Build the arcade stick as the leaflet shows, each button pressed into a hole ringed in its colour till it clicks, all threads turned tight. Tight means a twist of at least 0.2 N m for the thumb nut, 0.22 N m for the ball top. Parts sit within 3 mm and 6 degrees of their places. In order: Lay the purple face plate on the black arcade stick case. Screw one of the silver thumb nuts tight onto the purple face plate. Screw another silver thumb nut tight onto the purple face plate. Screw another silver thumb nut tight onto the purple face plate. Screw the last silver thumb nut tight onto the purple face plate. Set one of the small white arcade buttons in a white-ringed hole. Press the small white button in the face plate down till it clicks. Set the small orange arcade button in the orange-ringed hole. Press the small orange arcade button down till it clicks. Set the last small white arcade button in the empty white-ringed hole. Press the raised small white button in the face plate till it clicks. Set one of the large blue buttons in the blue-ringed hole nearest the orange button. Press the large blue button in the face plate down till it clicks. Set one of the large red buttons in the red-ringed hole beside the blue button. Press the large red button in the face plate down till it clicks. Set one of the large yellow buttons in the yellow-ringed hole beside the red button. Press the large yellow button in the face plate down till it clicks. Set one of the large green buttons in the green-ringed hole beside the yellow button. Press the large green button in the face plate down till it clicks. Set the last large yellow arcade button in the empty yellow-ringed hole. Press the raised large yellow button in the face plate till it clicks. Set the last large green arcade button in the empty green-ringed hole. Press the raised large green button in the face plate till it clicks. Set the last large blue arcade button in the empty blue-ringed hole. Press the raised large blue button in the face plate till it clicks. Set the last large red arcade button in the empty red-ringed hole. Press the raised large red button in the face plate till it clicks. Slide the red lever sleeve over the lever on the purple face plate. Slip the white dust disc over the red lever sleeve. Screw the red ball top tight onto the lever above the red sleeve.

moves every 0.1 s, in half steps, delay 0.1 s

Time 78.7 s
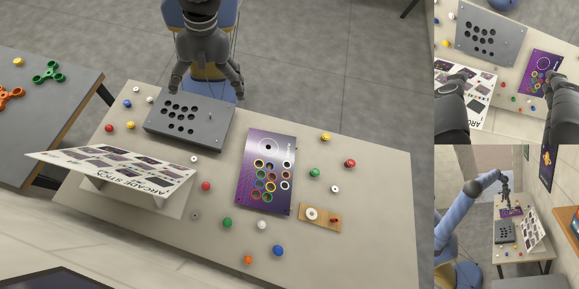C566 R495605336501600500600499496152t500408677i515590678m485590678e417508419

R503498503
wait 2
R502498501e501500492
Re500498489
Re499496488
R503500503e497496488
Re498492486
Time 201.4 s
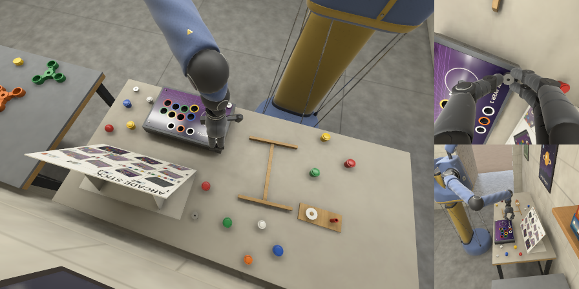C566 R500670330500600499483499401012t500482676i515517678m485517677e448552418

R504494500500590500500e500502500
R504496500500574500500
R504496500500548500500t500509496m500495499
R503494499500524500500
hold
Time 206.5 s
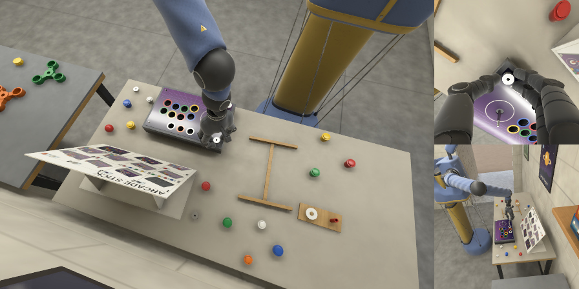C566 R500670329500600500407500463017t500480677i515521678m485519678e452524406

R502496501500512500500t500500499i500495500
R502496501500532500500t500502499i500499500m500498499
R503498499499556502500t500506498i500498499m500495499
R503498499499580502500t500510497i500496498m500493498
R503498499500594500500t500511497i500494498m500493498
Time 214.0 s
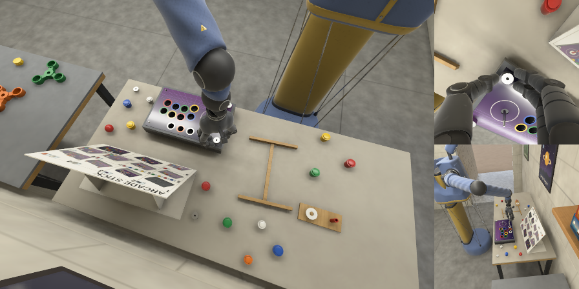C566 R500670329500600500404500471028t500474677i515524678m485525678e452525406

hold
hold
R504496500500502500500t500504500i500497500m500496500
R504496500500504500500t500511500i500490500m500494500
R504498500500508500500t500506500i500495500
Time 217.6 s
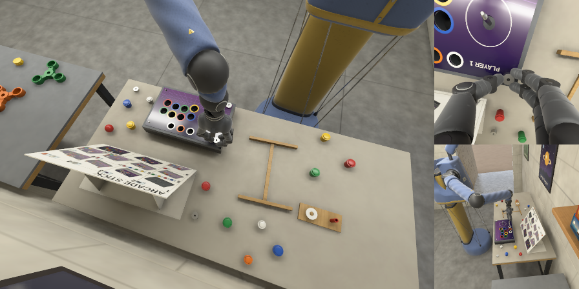C566 R499671329500600499599500483011t500483676i515516677m485516677e448546416

R504496502500548500500
R504496500500548500500t500517493i500486495m500488496
R506496501500550500500m500489496e501504498
R505496502500550500500t500519491i500485494m500487495
R504498500500550500500t500522490i500483493m500485494
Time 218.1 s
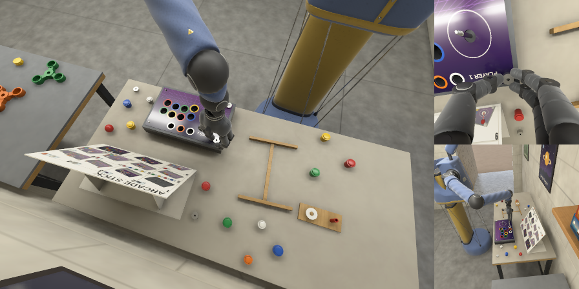C566 R499671329500600500581500441011t500483676i515516678m485516677e448548416

R504498500500550500500
R506496501500550500500
R506496501500550500500
R504496500500550500500e500496500
R504496500500546500500e501474492
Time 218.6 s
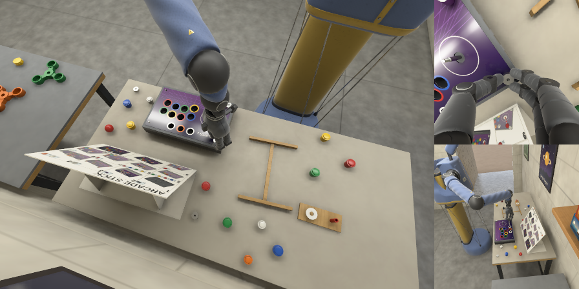C566 R499671329500600500547500412010t500483676i515515677m485516677e448550417

R504498500500536500500
R504496500500524500500t500521491i500485494m500486495
R502498501500500500500
hold
hold
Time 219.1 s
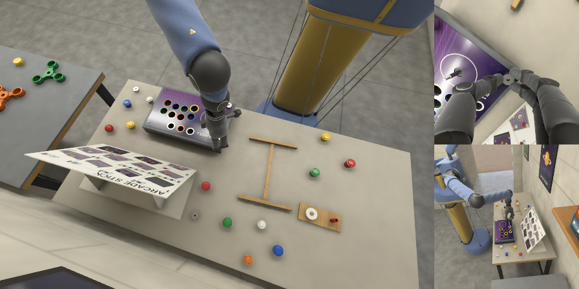C566 R500671329500600500531500405011t500483677i515515677m485517678e448547415

hold
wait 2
R502498501500506500500
R502498501500512500500t500520491i500486494m500486495
hold
hold
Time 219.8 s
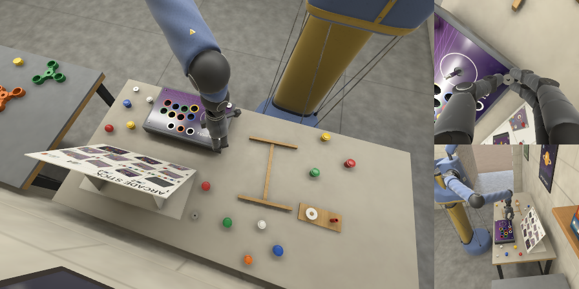C566 R500671329500600500527500404011t500482677i515515677m485517678e448547416

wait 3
Rt500510496i500493497m500493497
Rt500499500i500499500m500499500
Rt500498500i500501500m500501500
Rt500498500i500503500m500502500
Rt500497500i500504500m500504500
Rt500493500i500508500m500508500
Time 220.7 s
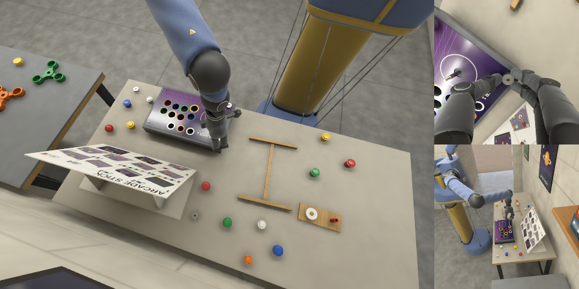C566 R500671329500600500527500404017t500479677i515518678m485520678e448547416

Rt500492500i500509500m500506500
Rt500492500i500508500m500503500
Ri500503500
Ri500499500
R504492502
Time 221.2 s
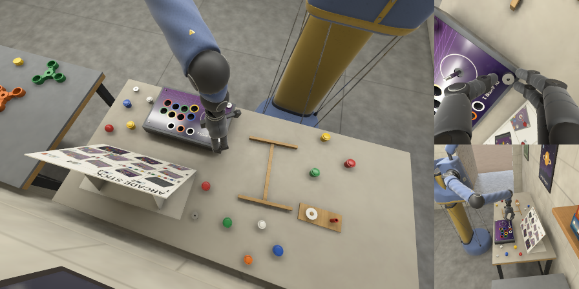C566 R500671329500600500526500404033t500470676i515527678m485526678e448547416

R504484502
R505476498499492502500t500502500
R511470494500478500500t500503500
R524472485500460500500e507482479
R543478473500442500500
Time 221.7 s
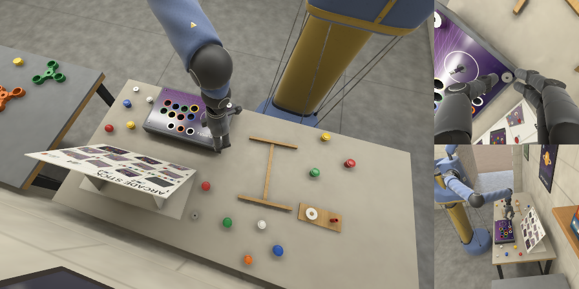C566 R502666328500600500541500409030t500472676i515525678m485526678e448544414

R554488463500428500500
R554496454500418500500e526492437
R541500442500410500500e530488432
R526502428500406500500
R512504420500408500500e538480429
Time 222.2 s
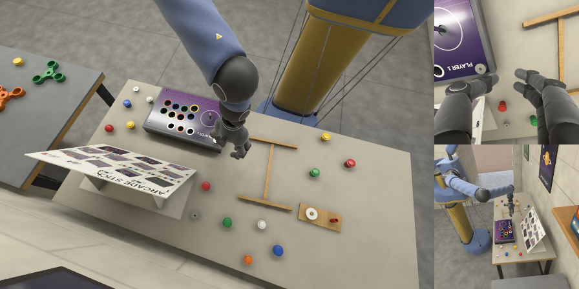C566 R512665314500600500592500462030t500473676i515525678m485526678e456541397

R501508415500410500500e544472426
R493504412500412500500e541474433
R489504412498414499500e544484436
R484506414498414499500e541492442
R478506411498414499500e547488438
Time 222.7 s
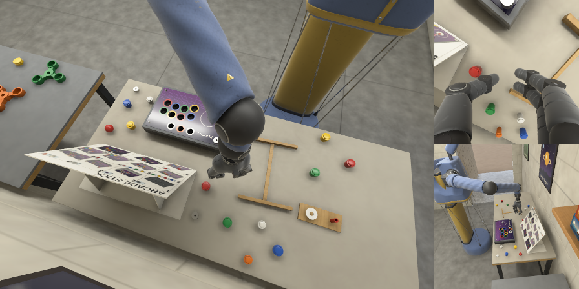C566 R510668291500600501592500540030t500473676i515525678m485526678e467535379

R473506404498412499500
R468508405497416501500
R459508410497422501500
R452506422497432501500
R444502440497446501500
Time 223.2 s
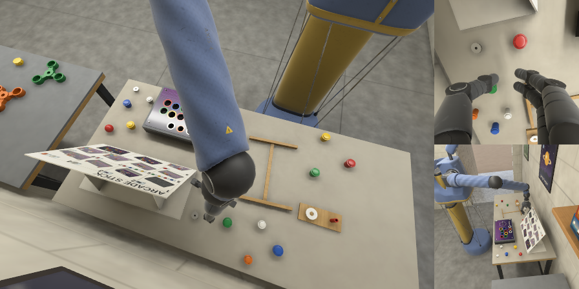C566 R500670267500600501541499591030t500473676i515525678m485526678e482533362

R441500460497464501500
R437498479497482501500e509522491
R439500490e498534499
R447502496e497542503
R461504498
